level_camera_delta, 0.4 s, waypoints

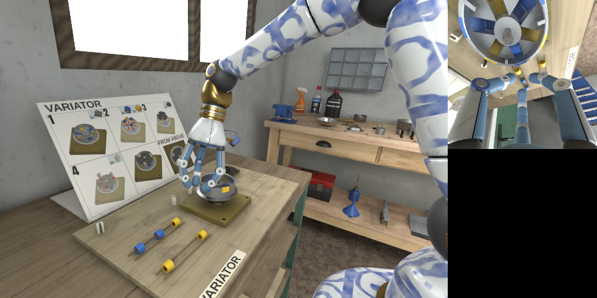R -51 248 478, -19 94 -30, 19 -27 -95, 27, tips 0 -21 146, 18 11 146, -18 10 146. Base. Camera 356, 1 32 95, 100 -5 0

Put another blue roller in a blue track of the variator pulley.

R450523445508573472501t500500500i500500500m500500500 B500500500
